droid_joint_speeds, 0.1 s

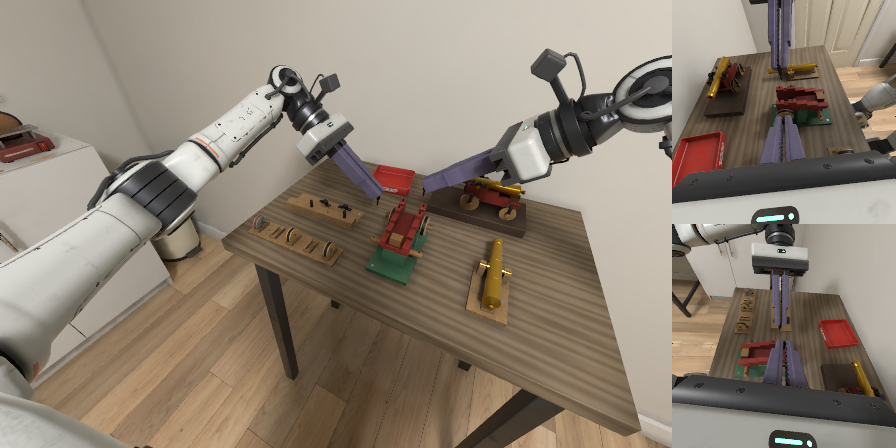R joints 89 27 -72 76 -72 62 -29, 592 28 151, 20 73 -65, 97 -26 0, 6. L joints 79 27 -49 47 -74 96 -71, 605 132 103, -5 -75 -65, -100 6 1, 6. Torso joints 209. Base. Head 22 39. Camera 149 32 389, 72 29 -63, 37 -93 0

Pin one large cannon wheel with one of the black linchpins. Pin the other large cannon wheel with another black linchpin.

[-0.29, 0.08, 0.10, -0.19, 0.20, 0.19, -0.75, 1.00, 0.04, -0.21, -0.05, -0.19, -0.01, 0.03, -0.11, 1.00, 0.000, 0.000, 0.000, 0.00, 0.00, 0.00]
